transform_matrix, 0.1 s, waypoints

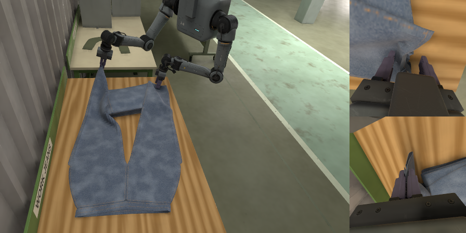R 616 -275 982, 19 -15 -97, -76 60 -24, 7. L 297 -58 836, 19 -15 -97, -63 -78 0, 56. Base. Camera 1366 1028 1810, -60 -49 -64, -70 70 12
right matrix: -0.620 -0.761 0.193 0.616 -0.785 0.602 -0.146 -0.275 -0.005 -0.242 -0.970 0.982; gripper: 0.007
left matrix: 0.753 -0.630 0.189 0.297 -0.612 -0.777 -0.148 -0.058 0.240 -0.004 -0.971 0.836; gripper: 0.056
base: 0.000 0.000 0.000

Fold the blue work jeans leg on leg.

right gripper: 0.005
left matrix: 0.754 -0.626 0.200 0.296 -0.605 -0.780 -0.163 -0.057 0.258 0.001 -0.966 0.873
